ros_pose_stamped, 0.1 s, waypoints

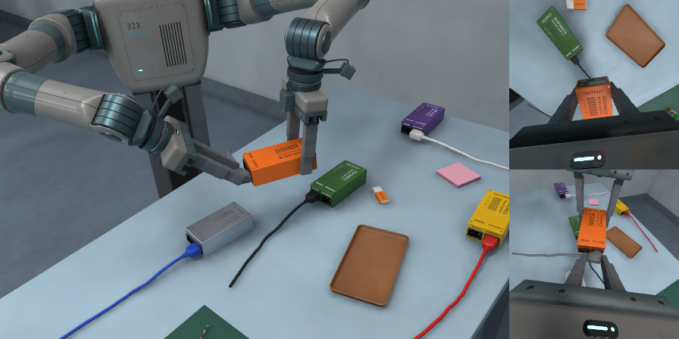R 707 99 199, -4 75 -66, 100 4 -1, 35. L 688 242 187, 1 -10 -99, 100 6 0, 70. Base. Camera 1503 -4 748, -81 15 -56, 23 97 -8
right_pose: {position: {x: 0.7065, y: 0.0985, z: 0.1988}, orientation: {x: -0.633, y: -0.656, z: -0.281, w: 0.299}}
right_gripper: {position: 0.0348}
left_pose: {position: {x: 0.6875, y: 0.2417, z: 0.1867}, orientation: {x: 0.685, y: 0.727, z: -0.034, w: 0.037}}
left_gripper: {position: 0.0699}
base: {forward: 0.0000, left: 0.0000, turn_left: 0.000}

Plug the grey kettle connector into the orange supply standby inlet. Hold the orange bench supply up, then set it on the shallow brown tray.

right_pose: {position: {x: 0.7069, y: 0.1067, z: 0.2011}, orientation: {x: -0.633, y: -0.649, z: -0.291, w: 0.306}}
right_gripper: {position: 0.0250}
left_pose: {position: {x: 0.6866, y: 0.2340, z: 0.1859}, orientation: {x: 0.688, y: 0.724, z: -0.033, w: 0.036}}
left_gripper: {position: 0.0596}
base: {forward: 0.0005, left: -0.0001, turn_left: 0.001}
